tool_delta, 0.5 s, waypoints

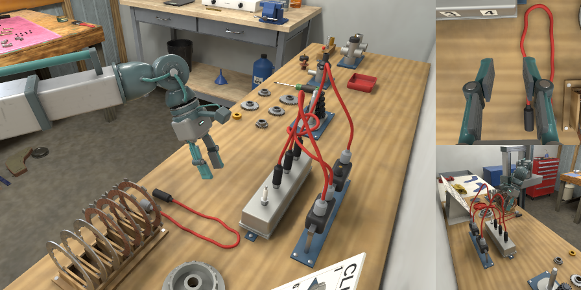R -12 457 556, 37 90 -24, -53 -1 -85, 33. Base. Camera 1438, 0 58 82, 100 0 0

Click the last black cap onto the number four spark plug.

R406531500502427498500 B500500500
